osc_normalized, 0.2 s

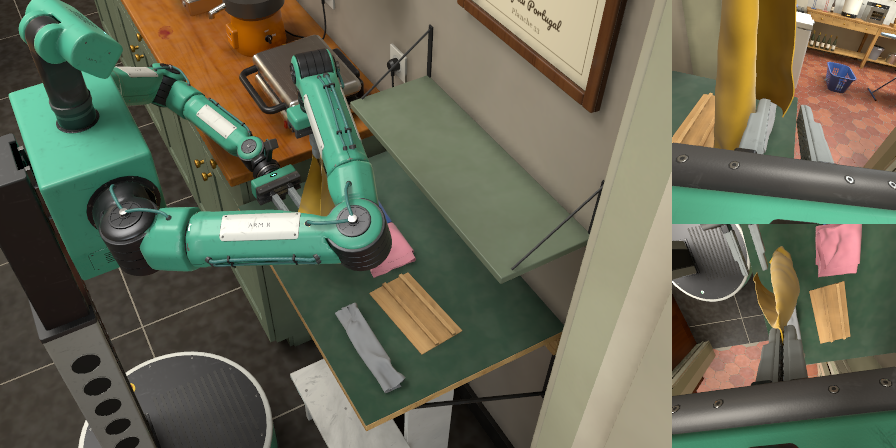R 489 -121 450, 0 3 -100, 100 0 0, 2. L 440 -66 241, 7 -99 -13, -100 -8 1, 28. Base. Camera 25 -1251 1504, 28 63 -72, 89 -45 -5

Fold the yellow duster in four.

[0.000, -0.003, 0.000, 0.000, 0.000, 0.000, 0.96, 0.006, -0.066, -0.008, 0.000, 0.000, 0.000, 0.50, 0.000, 0.000, 0.000]
